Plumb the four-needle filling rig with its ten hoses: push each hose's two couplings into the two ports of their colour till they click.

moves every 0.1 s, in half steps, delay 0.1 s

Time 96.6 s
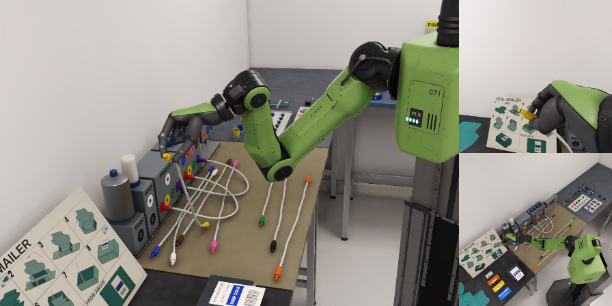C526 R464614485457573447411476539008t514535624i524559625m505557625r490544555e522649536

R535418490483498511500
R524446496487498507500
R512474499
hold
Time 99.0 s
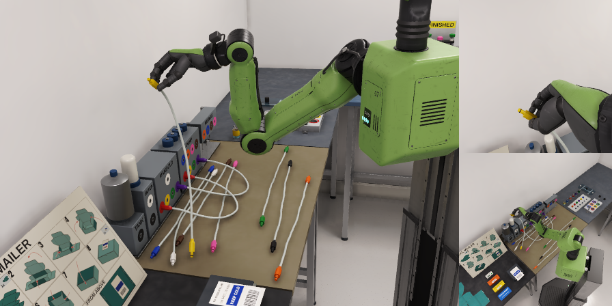C526 R452595542429561464439473574008t514535624i524559625m505557625r490544555e513642563

hold
hold
hold
hold
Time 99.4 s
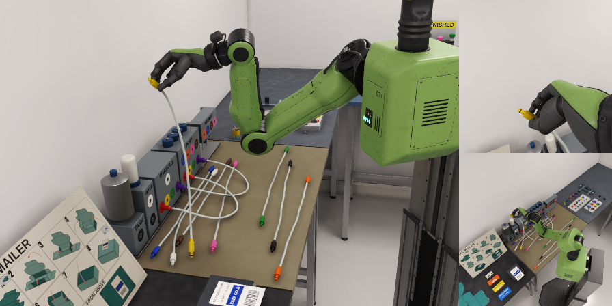C526 R452594542430561464438473574008t514535624i524559625m505557625r490544555e513642563

hold
hold
R493522514499506492500
R484548531497512484500
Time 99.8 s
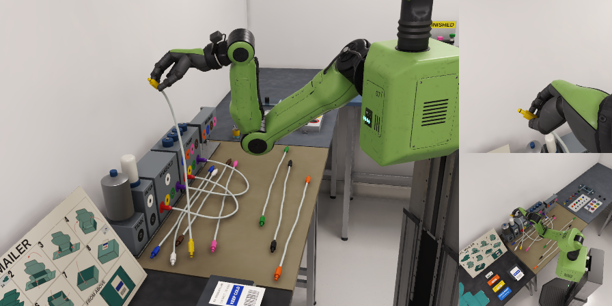C526 R452594542430561464438473574008t514535624i524559625m505557625r490544555e513642563

R479576551496520478500
R477594567496526472500
R483600577496530470500
R489600579498530470500
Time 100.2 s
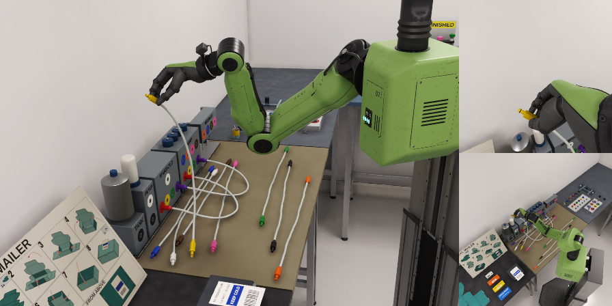C526 R448610552436571471446484582008t514535624i524559625m505557625r490544555e518645570

R496600582498532472500
R500598584500532472500
R504598586500532472500
R508596587500532474500
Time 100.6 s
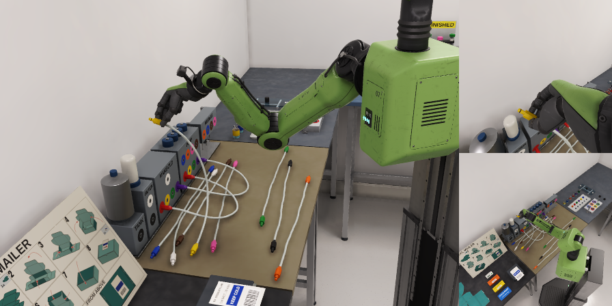C526 R447631569447583483464495593008t514535624i524559625m505557625r490544555e526647580

R514596585502532474500
R520594586502532476500
R524592586502532476500
R530592586504532476500
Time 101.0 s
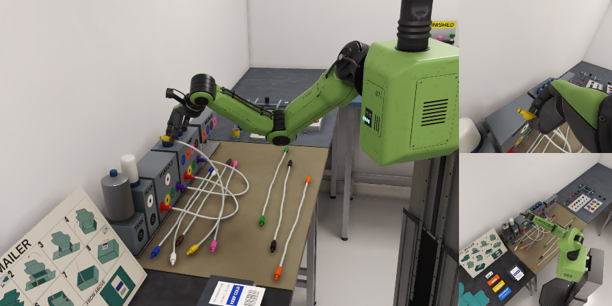C526 R450653588461592495486500599008t514535624i524559625m505557625r490544555e532648587

R538590587504532476500
R544586587505532478500
R550580586505532478500
R558576584507532478500
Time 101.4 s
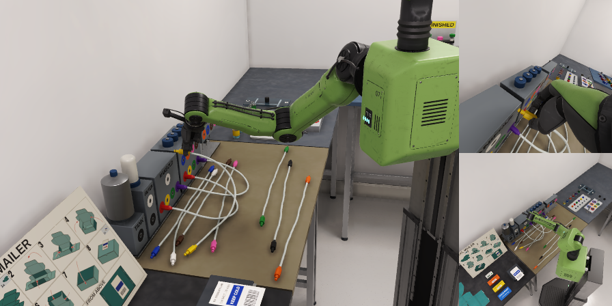C526 R458672606477597504510498599008t514535624i524559625m505557625r490544555e537648592

R565570583507530478500
R567562579509528481500
R554544562507522486500
R539528541507514490500
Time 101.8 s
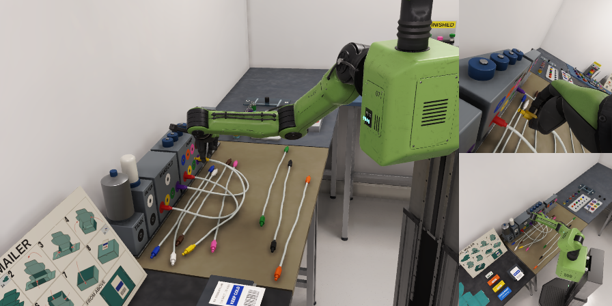C526 R472688624494599513531490595008t514535624i524559625m505557625r490544555e541647595

R523514520502508494500
hold
R500498500
hold
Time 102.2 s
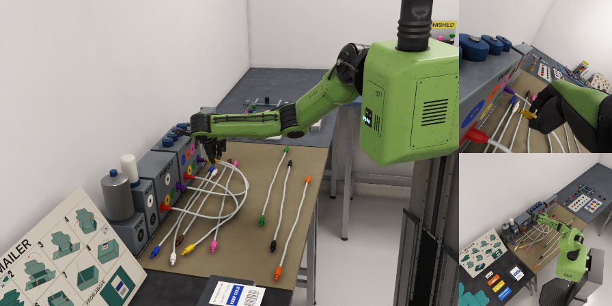C526 R477692630500599515537486592008t514535624i524559625m505557625r490544555e542647596

R498502500
R484520505496496504500
R467542512491494507500
R459552513489492509500
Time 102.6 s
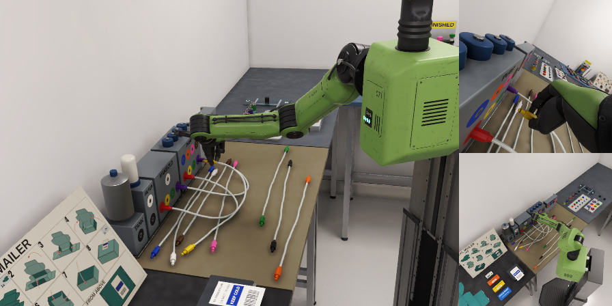C526 R475695631498599513536488593008t514535624i524559625m505557625r490544555e542647596

R455550513487492509500
R457534511487496507500
R461516509490498505500
R469504508492498503500
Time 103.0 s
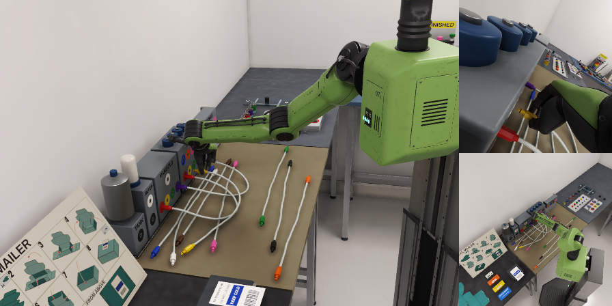C526 R466704634493600504533498594008t514535624i524559625m505557625r490544555e534646591

R480500507494498502500
R490500503498500502500
R496500502
hold
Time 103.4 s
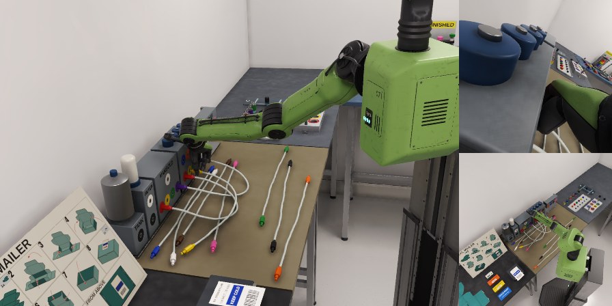C526 R462704635491600501532502595008t514535624i524559625m505557625r490544555e529643589

hold
R488496501498500502500
R482494501498500504500
R484494501
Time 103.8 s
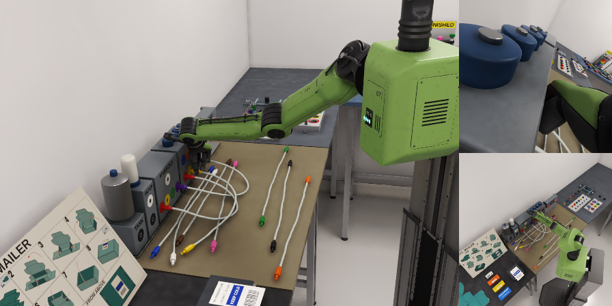C526 R461704635491600500532503595007t514535624i524559625m505557625r490544555e528643589

R490498499
R490498497500498502500
hold
R490498499t505531486i497484494m500484492r500499501
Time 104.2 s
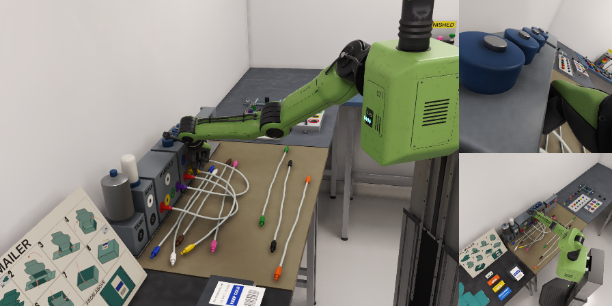C526 R461704635490599499532504595008t514535624i524559625m505557625r490544555e527642588

R480496499500498504500t508545473i495476489m499477487
R470496498497498508500t509550466i495473486m498474483
R460494495497498512500t509550465i494473486
R454494495497496512500m498473483
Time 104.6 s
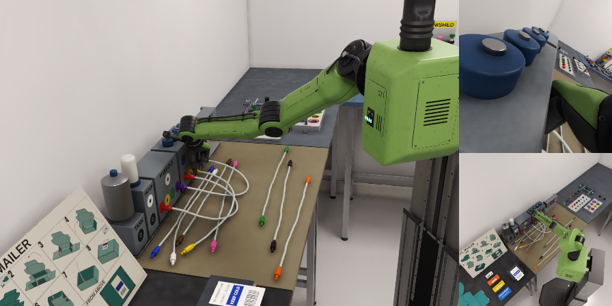C526 R460704635488599498532506594006t513537624i524559625m506557625r490543556e526641588

R460494495i495471486
R462494493
hold
hold
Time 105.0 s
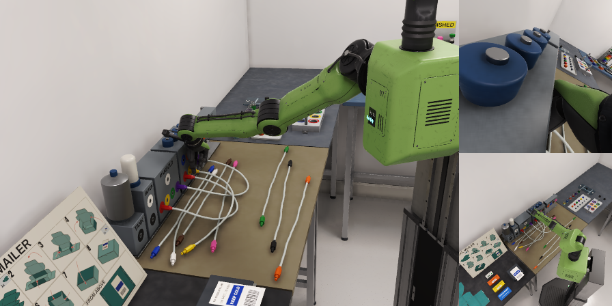C526 R459703635487599496532508594006t512538623i523560626m505558625r490543556e524640587

R472496496502496504500t510545471i496473487m500475485
R482496497502496500500t506526488i498486494m500487493r500499504
R490498499500498498500t503499499i500501498m501503498r500497507
R498498500500500496500t503489501i501507499m502509500r500498507
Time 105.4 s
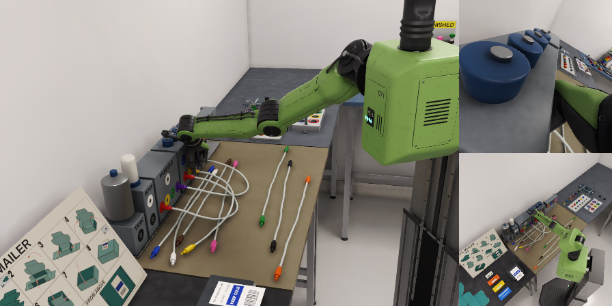C526 R459703635489599497532506595007t512538623i523561626m504559625r490542559e525641588

R500498502t503487501i501507499m502509500r500499506
Ri501505500m502507500
R504500502t500496500i500502500m501502500
R504496502502500500500t500500501i500499500m500499500
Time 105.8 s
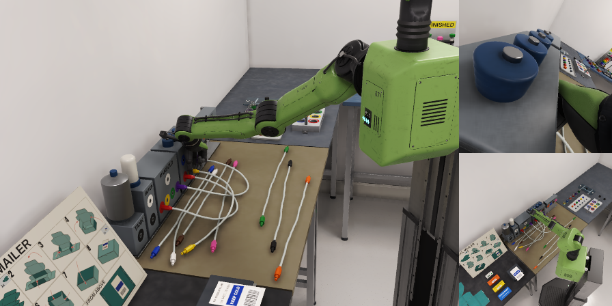C526 R458703635490599497532506595028t515525624i524569625m507569625r490540566e524640588

R506478502502502498500t500501500
R510456499506502494500
R524440494511502493500i500500501
R539440487517498491500
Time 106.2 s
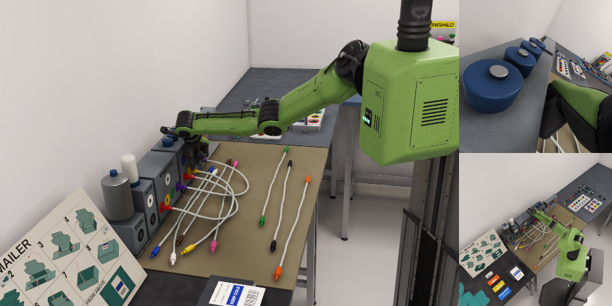C526 R460697636492600501533502594026t515526624i524567625m507568625r490540566e526641589

R552468475520484493500
R560502466524468498500
R570528447520456499500
R577534429514450501500
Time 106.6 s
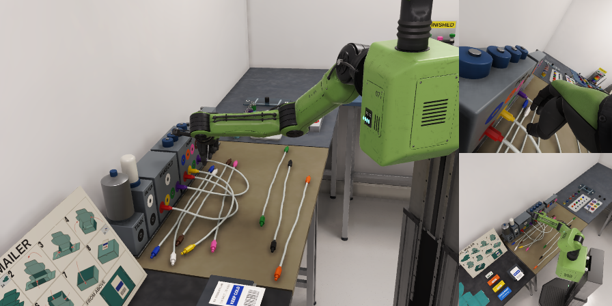C526 R472693631494599516518486597026t515526624i524568626m507567625r490540566e542646597

R582534415506450500500
R586530410500452498500
R584524410494458496500
R578518417490464495500
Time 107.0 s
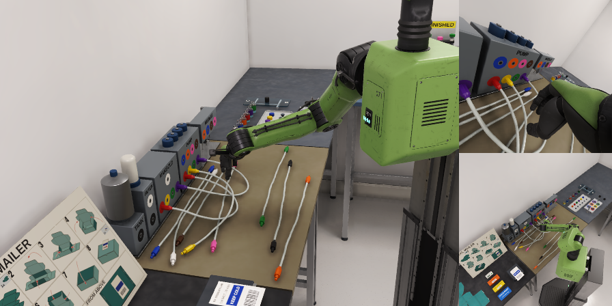C526 R490699613488598517483482597026t515526624i524568626m506567625r490540566e567647606

R558512436490474495500
R537508458492486497500
R518504477496494498500
hold
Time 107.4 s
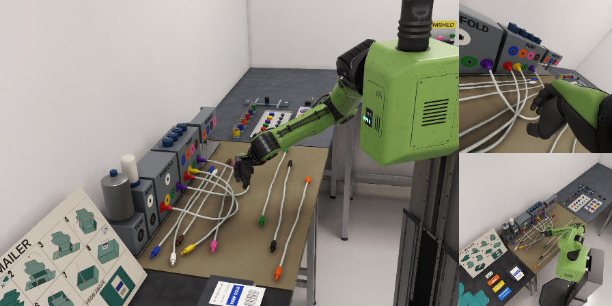C526 R501701602488599510467487594026t515526624i524568626m506567625r490540566e579643610

hold
R498502500
B500500501
B500500508
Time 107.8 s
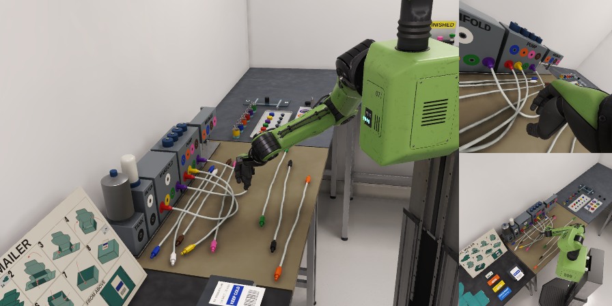C526 R501701601489599509467487593026t515526624i524568626m506567625r490540566e579644610

B500500522
R498500498 B500500538
B500500551
B500500561
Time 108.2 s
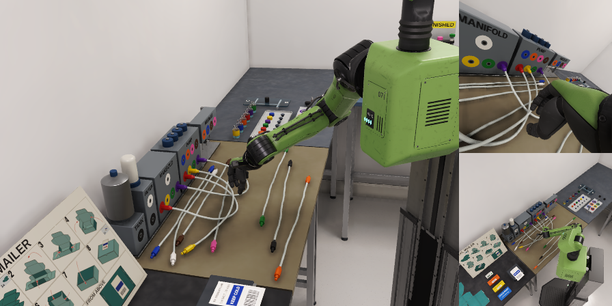C526 R494701593488599508460488591026t515526624i524568626m506567625r490540566e573644608

R498498498 B500500569
R498498498500498500500 B500500573
B500500573
R500500498500500500500 B500500570
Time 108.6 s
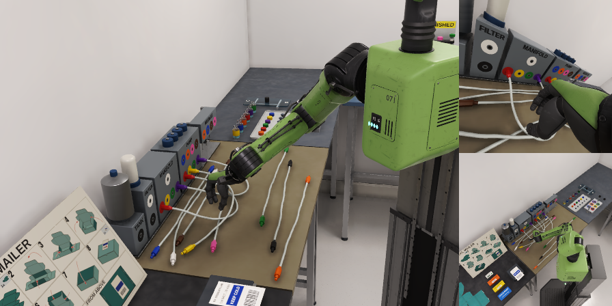C526 R478701568487599506441488580026t515526624i524568626m506567625r490540566e554644600

R502500500 B500500563
B500500553
B500500540
B500500526
